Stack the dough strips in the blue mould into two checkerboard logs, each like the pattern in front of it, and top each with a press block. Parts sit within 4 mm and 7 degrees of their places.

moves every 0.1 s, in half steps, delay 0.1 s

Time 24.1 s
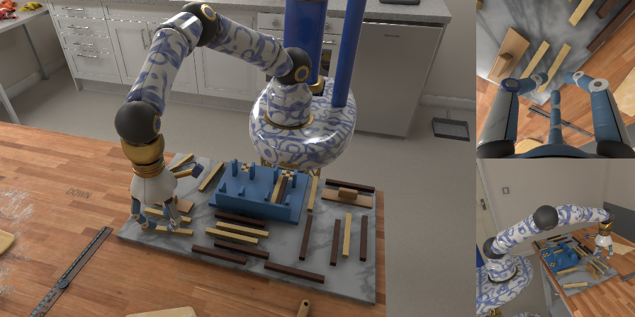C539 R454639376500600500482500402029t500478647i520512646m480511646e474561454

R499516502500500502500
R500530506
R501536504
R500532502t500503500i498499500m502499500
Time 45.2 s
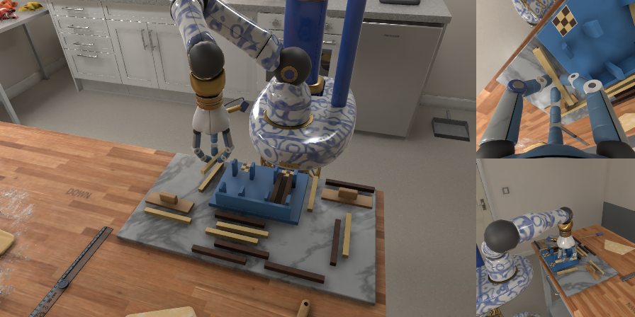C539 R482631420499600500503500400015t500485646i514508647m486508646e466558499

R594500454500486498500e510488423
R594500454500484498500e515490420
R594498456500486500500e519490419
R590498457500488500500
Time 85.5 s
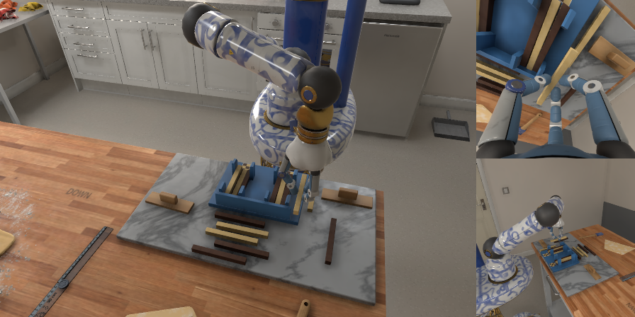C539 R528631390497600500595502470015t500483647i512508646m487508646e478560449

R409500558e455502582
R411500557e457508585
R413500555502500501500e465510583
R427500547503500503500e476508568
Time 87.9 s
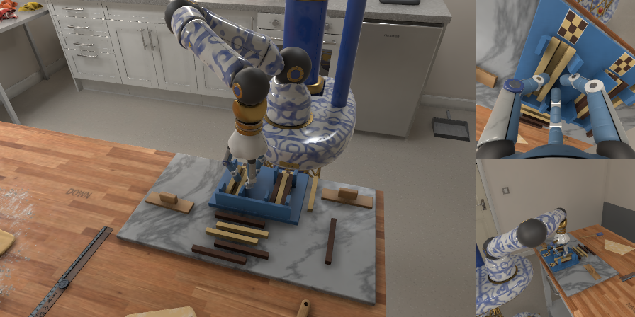C539 R499639408494600500595506470020t500480647i514509646m485509646e463564478

Ri503501500m498501500
R501496498
R503482497500502500500t500501500
R508468492500504500500t500499500i503501500m498501500e505492497
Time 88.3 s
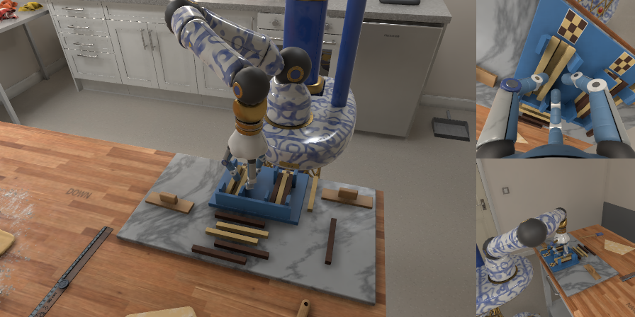C539 R500639408494600500595506469025t500478646i517510646m483510646e463563478

R527464477500514500500
R549470457500526498500
R567482440498540499500
R576492431496552499500e545478416
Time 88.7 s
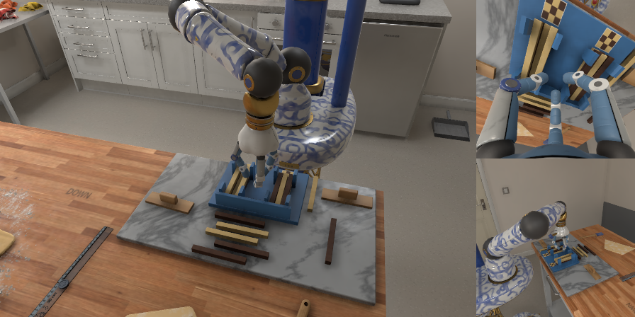C539 R507632402495600501590505457028t500478646i520511646m481511646e467560472

R581498428497556497500e550486413
R581502428497558497500e555490416
R581504428495558497500e559494421
R581506428495558497500e561500423
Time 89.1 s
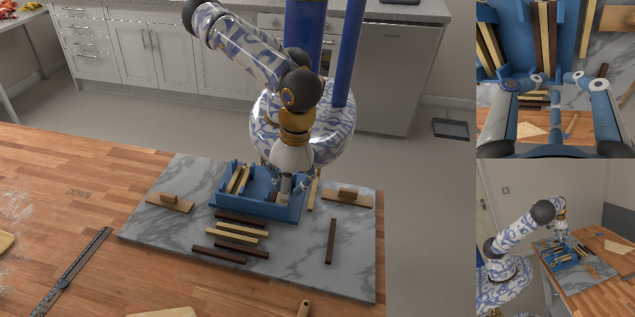C539 R524632386496600501564503424029t500477646i520511646m481511646e478556453

R577514431497556497500
R572522434497554497500
R556528451497542497500
R535532468498528499500
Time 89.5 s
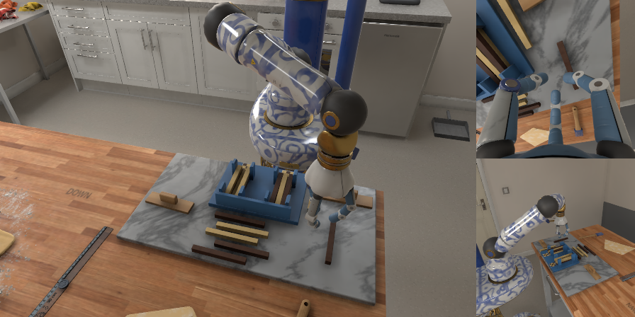C539 R542636371499600500526500404029t500477646i520511646m481511646e494558435

R513520486
R503508497
hold
hold
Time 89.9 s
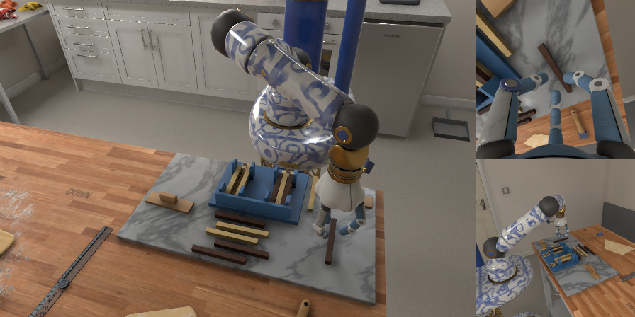C539 R544639369499600499521500402029t500477646i520511646m481511646e495559432

R500514500
R500530502
R499536502
R498532500t500502500i499500500m502499500
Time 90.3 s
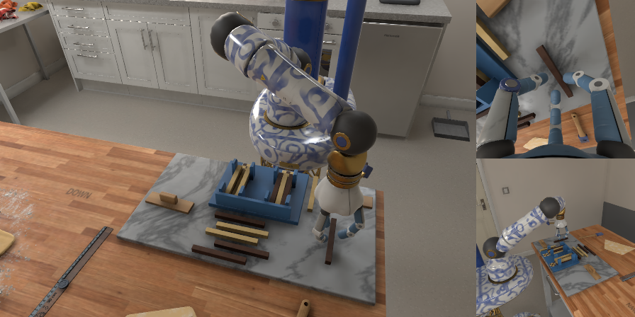C539 R544643369499600499521500402029t500477646i520511646m481511646e495561432

R500522500500500498500t500504500i497498500m504498500
R500512500t500504500
Rt500504500i497498500m504498500
Rt500504500i497498500m503498500
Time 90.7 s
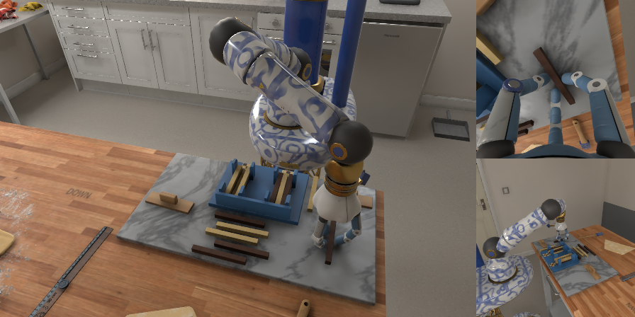C539 R544647369500600499521499402022t500481646i517510646m484509646e494563431

R500500500i497498500
Ri497498500
R500496500t500501499i498499499m502499499
R500478500
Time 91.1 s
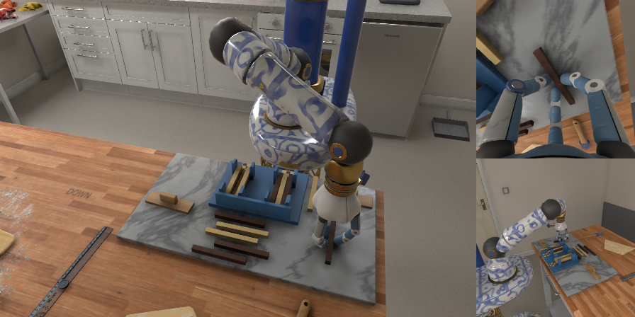C539 R544647369500600499521499402017t500484646i516509647m486508647e494563431

R496458501t500502499i498499499m503498499
R488442509m503499499
R474434521i497499499
R454446538
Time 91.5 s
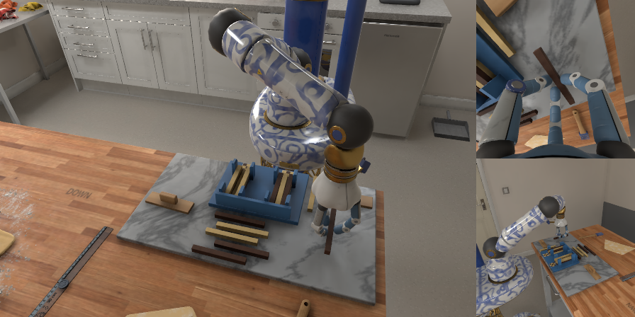C539 R542638370500600499521499402015t500485646i516509646m488507646e494559434

R435462553i497498499
R424480560
R420494566e449484577
R418500568502500501500m501501500e452490578
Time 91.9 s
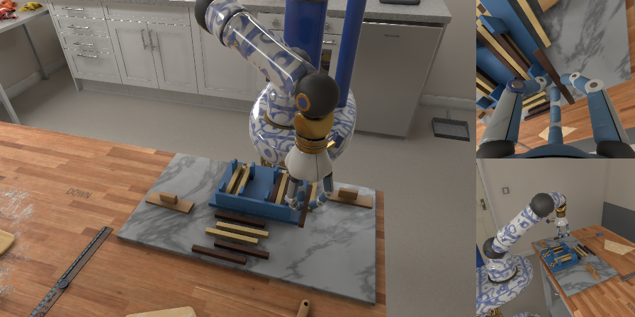C539 R528631382500600498521498402014t500485646i515509646m488507646e486552448

R418500566e458492581
R420500566e463494584
R418500566i498499499m502499499e466498585
R420500566
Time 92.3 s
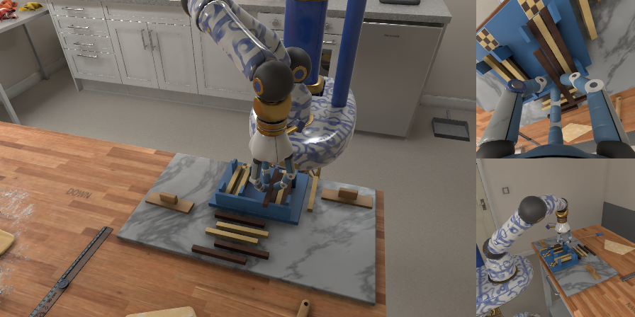C539 R508631398499600499521499402015t500485646i515509646m488507646e474550471

R423500563
R437500551
R452500539
R474500519m501500500
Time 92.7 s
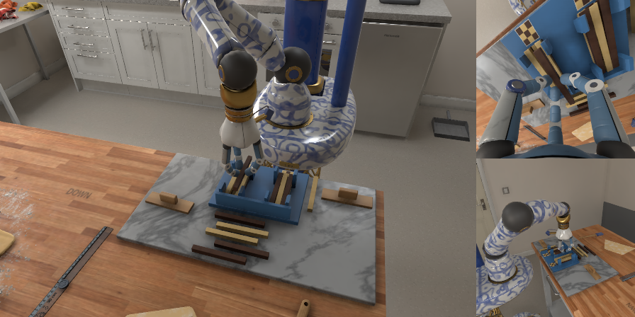C539 R495631408499600499521499402014t500485646i515509646m488506646e471550484

hold
R500500500
hold
hold
R502508500m502500499
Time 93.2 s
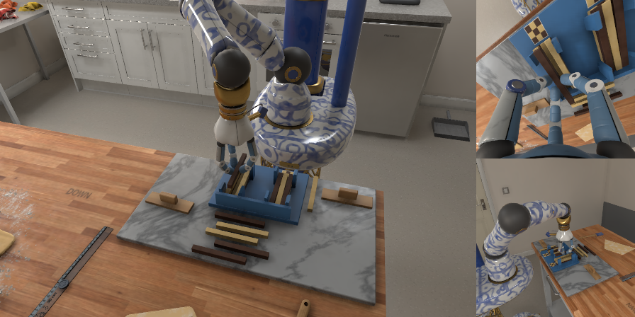C539 R493631410499600499521500402014t500485646i515509646m488506646e471550487

R502518501498500500500
R502526501e491512498
R500528500
R500522500
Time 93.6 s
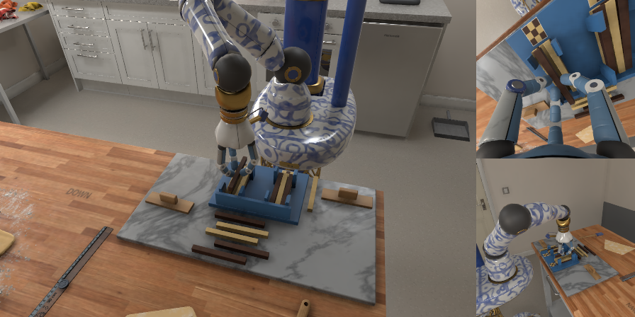C539 R493634410499600499521499402014t500485646i515509646m488506646e470551486

R500512500
hold
hold
R500500500
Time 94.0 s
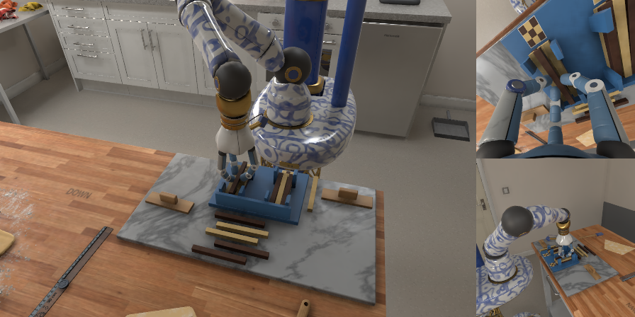C539 R493638410499600498521499402014t500485646i515509646m488506646e469553486

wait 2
R500504500500498500500
R500508500m501500500
Rt500499500i499500499m499501500
R500500500t500496501i501501500m496503501
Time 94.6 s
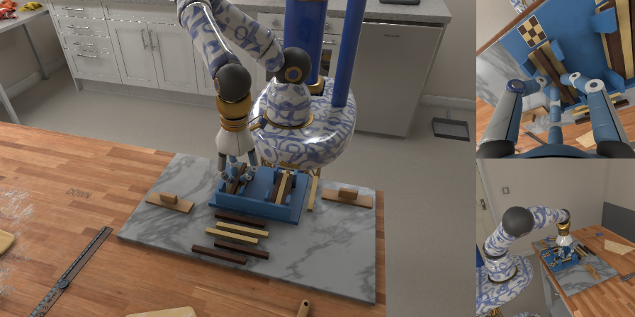C539 R493639410499600499522499403014t500485646i515509646m488506646e469553485

Rt500494501i503502500m494504501
R500496500t500495501
Rm495504501
Rm495504501
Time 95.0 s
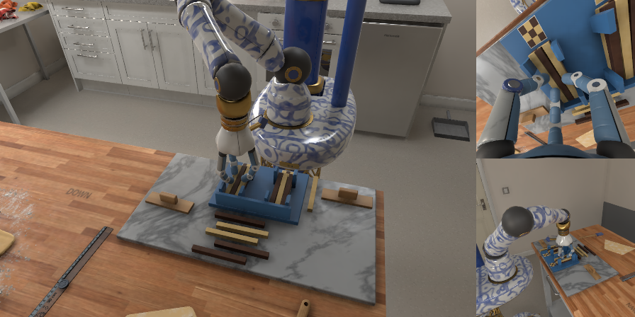C539 R493638410499600498522499403023t500480647i518510646m485508646e469553485

Rm495504501
Rm495505501
R500498498m494505502
R499478496500502500500m494506502
R500458492500508500500
R501446481504526499500m499501500
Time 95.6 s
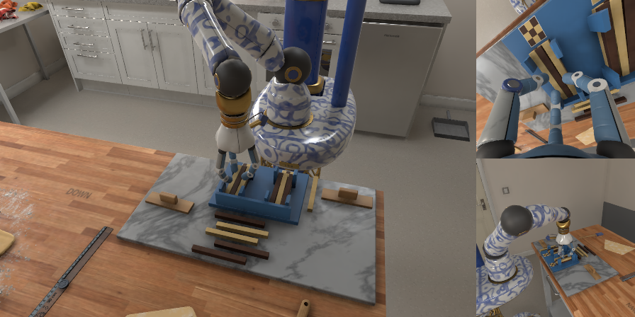C539 R493635410499600498521499402028t500479647i518511646m479513647e470552486

R502446467506544499500m502498500e525476469
R503462446506556500500m503497499e525482444
R503482431506562500500
R506496424506566500500
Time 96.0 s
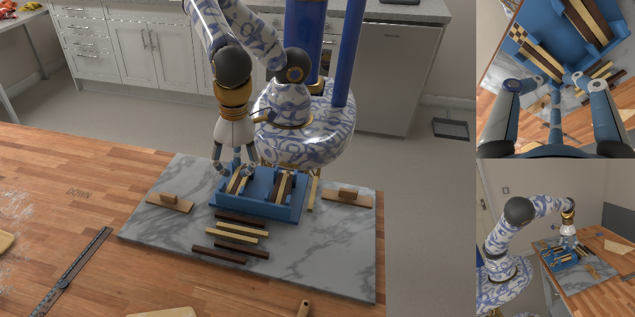C539 R494626401499600502487502401027t500479647i518511646m481511647e475547480

R505502422506566500500
R506506424507566502500
R504510425507566504500
R504514425505564505500
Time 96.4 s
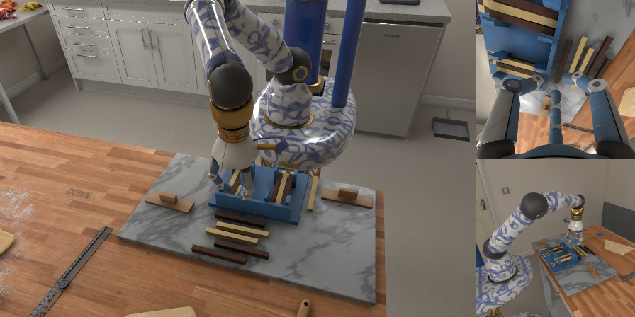C539 R495626385502600508442508419026t500479647i518511646m481511646e480548462

R504520427505564505500
R505528431508566506500
R505538437508562506500
R503546456506552507500
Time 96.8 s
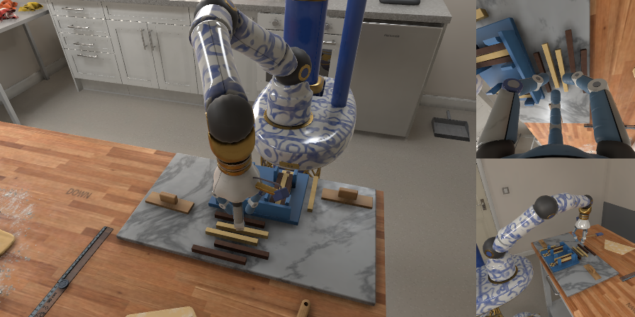C539 R497631370504599513411509456026t500479647i518511646m481511646e486555444

R500546477503538505500e501534471
R500530492501522504500e493522487
hold
hold
